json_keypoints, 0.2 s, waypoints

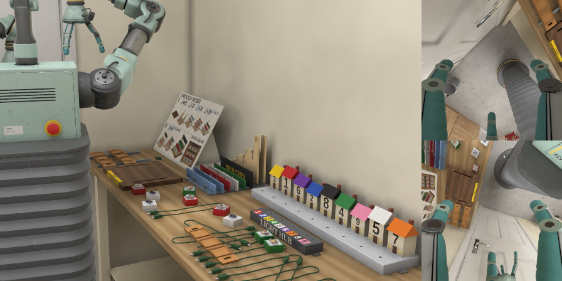R 349 -159 509, 0 0 -100, 0 100 0, 142, tips 0 -82 147, 71 41 147, -71 41 147. L 614 70 340, 0 0 -100, 0 -100 0, 142, tips 0 82 147, 71 -41 147, -71 -41 147. Base. Camera -1638 -74 666, 93 -27 -24, -27 -96 1
{"right": {"points": [349.2, -159.5, 628.6, 349.0, -240.3, 508.4, 349.0, -78.2, 508.8], "thumb": [0.0, -81.7, 146.7], "index": [70.6, 40.8, 146.8], "middle": [-70.6, 40.8, 146.8]}, "left": {"points": [614.5, 69.3, 460.1, 614.2, -11.5, 340.0, 614.2, 150.6, 340.3], "thumb": [0.0, 82.0, 146.6], "index": [71.1, -41.0, 146.5], "middle": [-71.1, -41.1, 146.5]}, "base": [0.0, 0.0, 0.000]}

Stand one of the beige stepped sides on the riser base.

{"right": {"points": [348.2, -171.7, 620.4, 346.8, -245.0, 500.9, 349.3, -100.0, 500.0], "thumb": [0.0, -69.8, 146.7], "index": [60.3, 34.6, 146.8], "middle": [-60.4, 34.6, 146.8]}, "left": {"points": [614.2, 69.8, 460.3, 614.1, -11.2, 340.2, 614.2, 150.9, 340.4]}, "base": [0.0, -0.1, 0.000]}
